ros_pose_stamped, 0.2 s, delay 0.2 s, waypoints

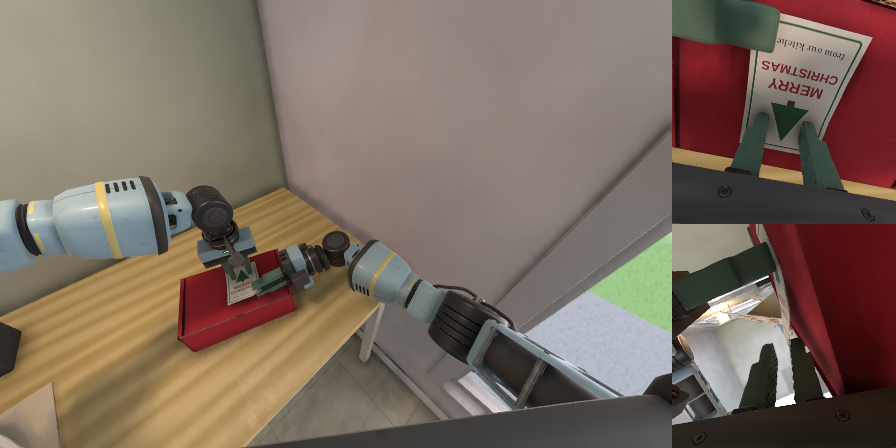R 468 143 106, -35 92 -15, -9 -19 -98, 14. L 527 201 95, 1 0 -100, -33 94 0, 29. Base. Camera 167 -8 574, 73 -7 -68, -10 -100 0
right_pose: {position: {x: 0.4679, y: 0.1430, z: 0.1059}, orientation: {x: -0.755, y: -0.081, z: 0.164, w: 0.630}}
right_gripper: {position: 0.0144}
left_pose: {position: {x: 0.5270, y: 0.2008, z: 0.0952}, orientation: {x: -0.170, y: 0.986, z: -0.001, w: 0.003}}
left_gripper: {position: 0.0292}
base: {forward: 0.0000, left: 0.0000, turn_left: 0.000}

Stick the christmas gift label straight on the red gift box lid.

right_pose: {position: {x: 0.4751, y: 0.1273, z: 0.1094}, orientation: {x: -0.754, y: -0.081, z: 0.166, w: 0.630}}
left_pose: {position: {x: 0.5273, y: 0.2011, z: 0.0905}, orientation: {x: -0.166, y: 0.986, z: -0.003, w: 0.000}}
left_gripper: {position: 0.0291}
base: {forward: 0.0001, left: 0.0002, turn_left: 0.000}
